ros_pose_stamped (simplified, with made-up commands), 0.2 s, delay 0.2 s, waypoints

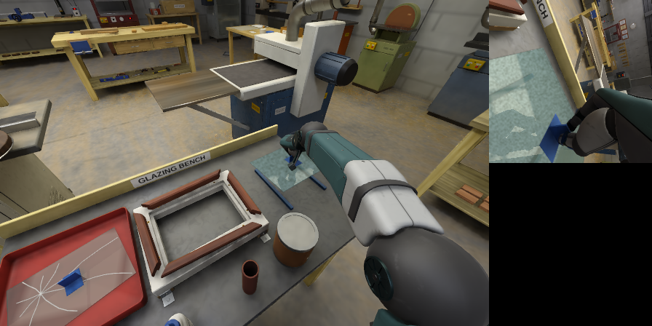R 435 624 137, 45 1 -89, -1 100 0, 0, tips 15 40 124, 17 51 125, 6 44 65. Base. Head 59 43. Camera -16 245 622, 38 62 -68, 85 -52 0
pose: {position: {x: 0.4348, y: 0.6240, z: 0.1369}, orientation: {x: -0.006, y: 0.972, z: 0.003, w: 0.233}}
gripper: {position: 0.0000}
thumb: {thumb_x: 0.0154, thumb_y: 0.0402, thumb_z: 0.1236}
index: {index_x: 0.0169, index_y: 0.0512, index_z: 0.1251}
middle: {middle_x: 0.0063, middle_y: 0.0441, middle_z: 0.0648}
base: {forward: 0.0000, left: 0.0000, turn_left: 0.000}
head: {pan: 1.024, tilt: 0.750}

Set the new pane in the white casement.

pose: {position: {x: 0.4343, y: 0.6234, z: 0.1427}, orientation: {x: -0.005, y: 0.973, z: 0.001, w: 0.230}}
thumb: {thumb_x: 0.0193, thumb_y: 0.0727, thumb_z: 0.1053}
index: {index_x: 0.0239, index_y: 0.0182, index_z: 0.1041}
middle: {middle_x: 0.0063, middle_y: 0.0451, middle_z: 0.0630}
base: {forward: -0.0001, left: 0.0000, turn_left: 0.001}
